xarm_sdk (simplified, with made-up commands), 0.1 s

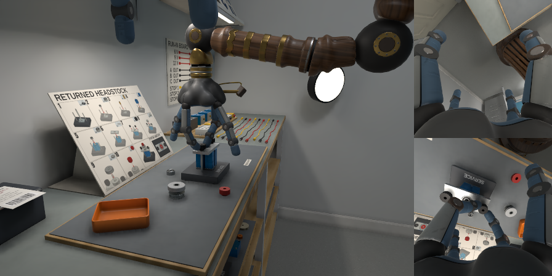R 541 -342 123, 0 0 -100, 56 83 0, 18, tips 0 -19 178, 119 0 176, -1 19 178, -119 0 176. L 559 205 368, 0 0 -100, 0 -100 0, 195, tips 0 110 179, 110 0 179, 0 -110 179, -110 0 179. Base. Camera 412 435 322, 14 -96 -23, -99 -15 0
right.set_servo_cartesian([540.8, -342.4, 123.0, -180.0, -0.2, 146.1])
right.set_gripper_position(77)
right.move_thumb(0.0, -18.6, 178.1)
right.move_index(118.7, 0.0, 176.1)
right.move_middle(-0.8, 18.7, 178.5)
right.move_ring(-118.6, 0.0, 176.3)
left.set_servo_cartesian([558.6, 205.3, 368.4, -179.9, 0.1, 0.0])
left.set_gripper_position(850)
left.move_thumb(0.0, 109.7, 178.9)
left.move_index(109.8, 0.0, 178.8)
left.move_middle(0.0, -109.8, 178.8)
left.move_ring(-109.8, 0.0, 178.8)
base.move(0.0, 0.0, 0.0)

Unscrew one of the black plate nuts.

right.set_servo_cartesian([540.2, -342.5, 123.0, -179.9, -0.2, 145.9])
right.set_gripper_position(14)
right.move_thumb(0.0, -16.1, 177.0)
right.move_middle(-0.3, 14.7, 176.5)
right.move_ring(-118.9, 0.0, 176.2)
left.set_servo_cartesian([558.6, 205.2, 368.4, -179.9, 0.2, 0.0])
base.move(-0.2, 0.0, 0.0)
